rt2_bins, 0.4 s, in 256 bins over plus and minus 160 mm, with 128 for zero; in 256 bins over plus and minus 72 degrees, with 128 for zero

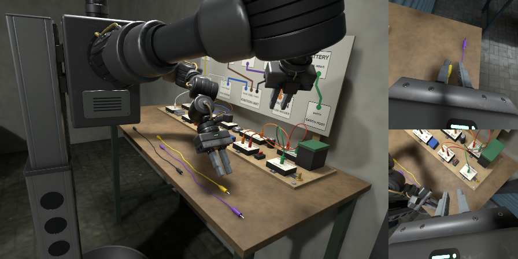R 470 -346 274, 27 46 -85, 87 -50 0, 20. L 347 -305 67, 8 -69 -72, -99 -11 0, 20. Base. Camera -32 -836 415, 43 84 -33, 90 -43 6

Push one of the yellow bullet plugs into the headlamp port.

0 128 128 128 128 128 128 209 128 128 125 128 128 128 209 128 128 128
